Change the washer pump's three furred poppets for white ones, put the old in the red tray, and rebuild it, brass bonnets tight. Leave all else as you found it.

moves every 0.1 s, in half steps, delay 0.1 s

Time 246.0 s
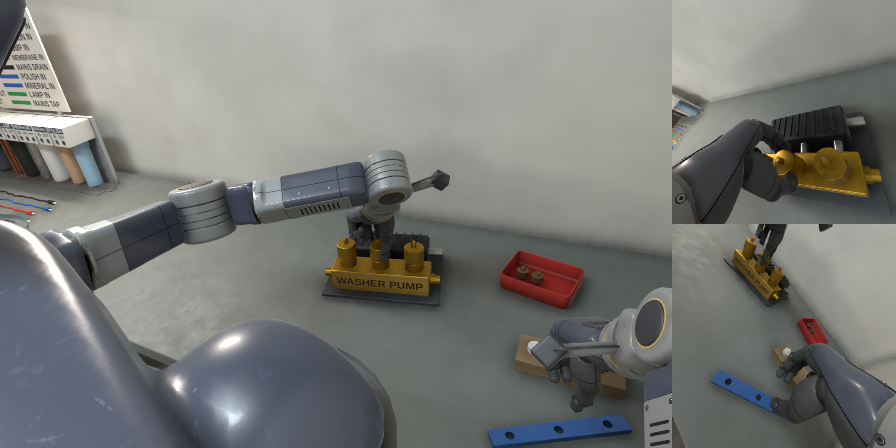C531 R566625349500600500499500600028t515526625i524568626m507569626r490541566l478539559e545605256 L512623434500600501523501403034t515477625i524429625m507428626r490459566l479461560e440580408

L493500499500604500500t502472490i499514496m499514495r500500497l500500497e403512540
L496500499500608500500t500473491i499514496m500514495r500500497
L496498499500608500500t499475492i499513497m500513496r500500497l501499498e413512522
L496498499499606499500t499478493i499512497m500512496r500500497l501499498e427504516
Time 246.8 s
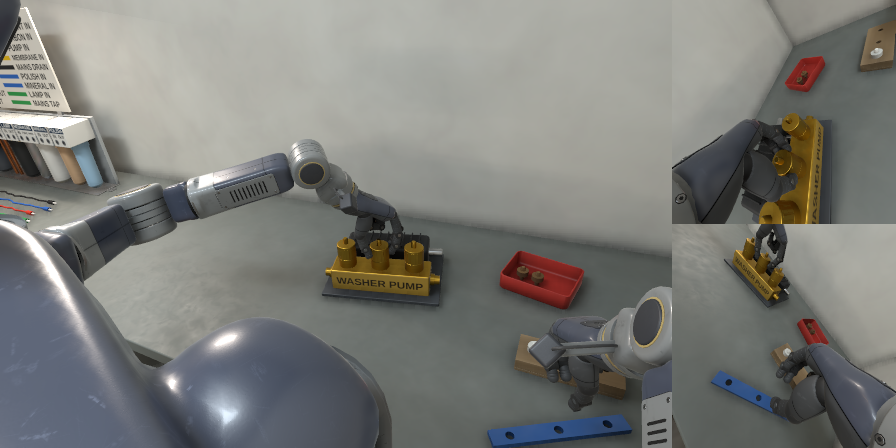C531 R566625349500600500500500600028t515526625i524568626m507569626r490541566l478539559e545605256 L511623434499600501404499471030t515475624i524430625m506429625r490460559l479460554e410584418

L497498500499582499500t499486497m500508498
L497498500499584499500t499485497r499499499l500499499
L497500500500586500500t499484496i499507499
L499500499501582499500t500482495m500509497r499499499l500499499
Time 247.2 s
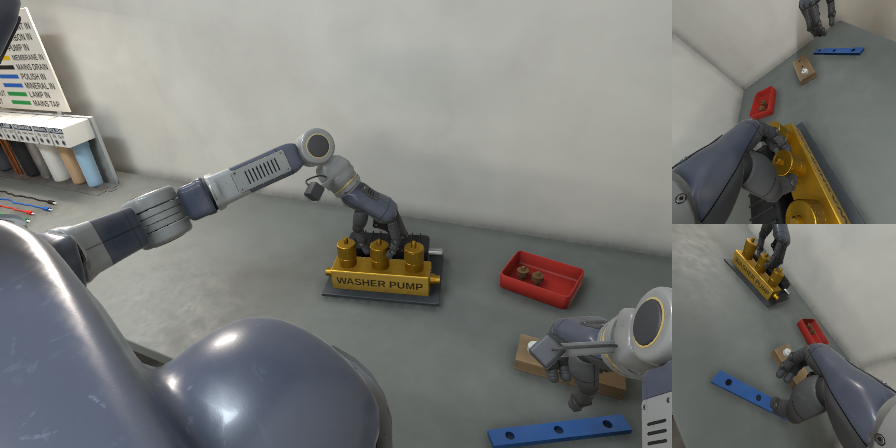C531 R566625349500600500500500600028t515526625i524568626m507569626r490541566l478539559e545605256 L511624434499600499406500534031t515475624i524431625m507429625r490458557l479459552e416585416

L497498497501552499500t500485496m500508498r500499499
Lt500484496
Lt500485496i499506499
Li499505499
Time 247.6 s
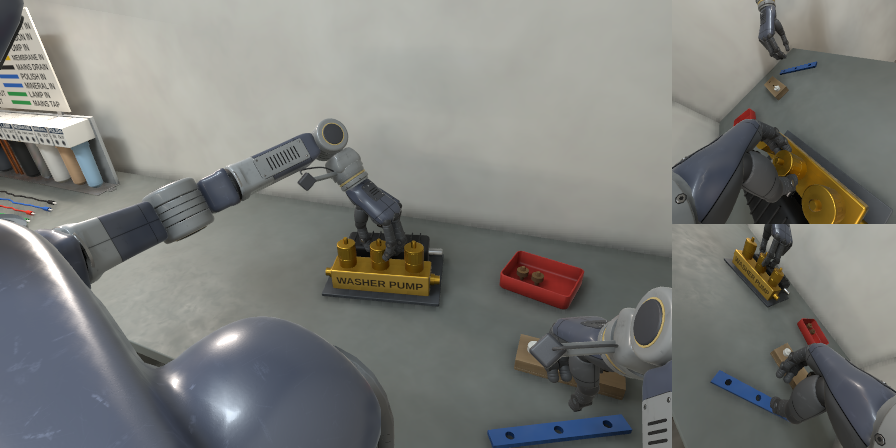C531 R566625349500600500499500600028t515526625i524568626m507569626r490541566l478539559e545605256 L511623434500600500421500561031t515476624i524431625m507430625r490457556l478458551e427581414

Lt500489498i499504499m500505498
Lt500496499i500502499m500502499
L499500499500496500500t500501500i500499500m500499500e499496501
L499500499500464500500t500502500i500498500m500498500e461508512
L496500499500430500500t500502500i500496500m500496500
